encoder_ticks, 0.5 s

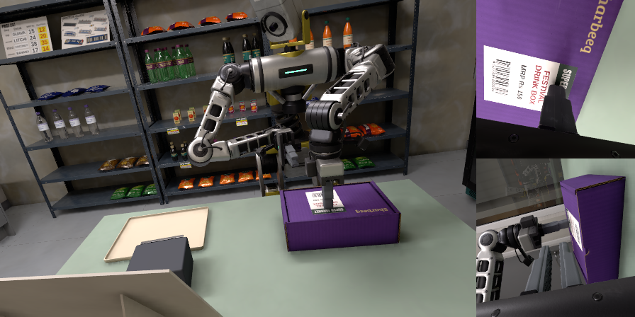R joints 39 32 -104 134 -55 -103 -2, 349 -73 133, 99 5 -9, -9 1 -100, 12. L joints 93 -9 -115 42 111 -76 -47, 546 -38 97, 1 0 -100, 100 -9 1, 0. Torso joints 457. Base. Camera 1125 -210 457, -93 -3 -35, 2 99 -15
2489,2413,865,3570,1422,878,2029,12,3108,1945,742,2524,3313,1187,1509,0,457,0,0,2048

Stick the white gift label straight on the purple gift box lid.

2488,2413,864,3572,1420,876,2028,12,3108,1944,749,2522,3303,1185,1510,0,457,0,0,2048
